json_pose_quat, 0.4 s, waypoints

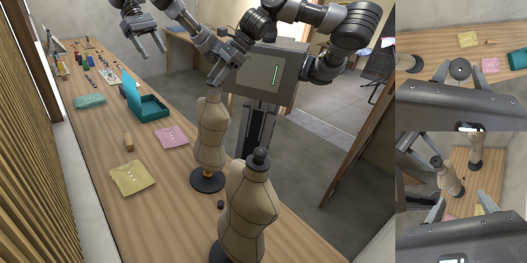R 577 -256 1361, 6 62 -78, 100 -9 0, 74. L 512 -60 1285, 37 -44 -82, -76 -65 0, 52. Camera 1174 239 1582, -72 -38 -58, -49 87 2
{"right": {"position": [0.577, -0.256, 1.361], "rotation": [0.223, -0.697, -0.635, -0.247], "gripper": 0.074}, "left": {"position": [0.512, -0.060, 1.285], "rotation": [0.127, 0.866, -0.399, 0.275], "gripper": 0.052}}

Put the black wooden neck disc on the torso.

{"right": {"position": [0.577, -0.255, 1.361]}, "left": {"position": [0.510, -0.059, 1.280], "rotation": [0.124, 0.867, -0.396, 0.276], "gripper": 0.043}}
